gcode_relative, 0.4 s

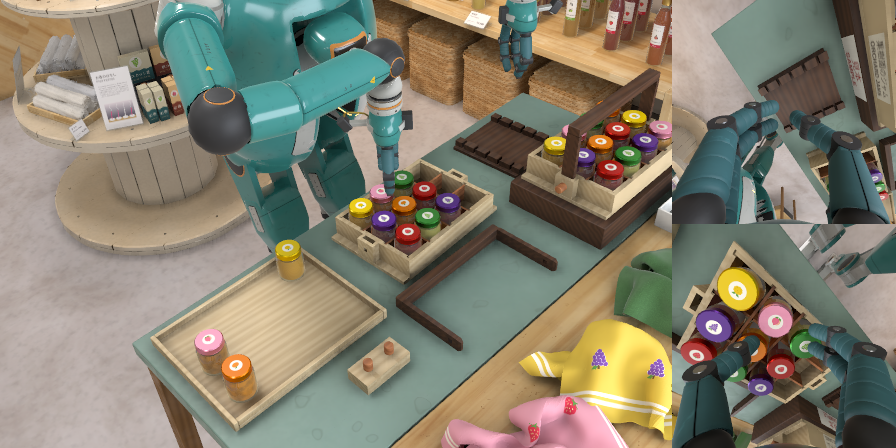R 349 -72 902, -1 3 -100, -73 68 3, 54, tips 0 -36 145, 12 35 146, -12 35 147. L 341 296 961, -1 0 -100, 87 -50 -1, 12, tips 0 15 146, 12 -14 147, -12 -14 146. Base. Camera 1131 -807 1711, -60 46 -65, 66 74 -8

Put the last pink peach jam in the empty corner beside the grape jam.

T1 G91 G1 X13.0 Y-88.7 Z9.0 A0.2 B-0.2 C-1.5 S54.1
T2 G91 G1 X0.0 Y0.0 Z0.0 A0.0 B0.0 C0.0 S11.7
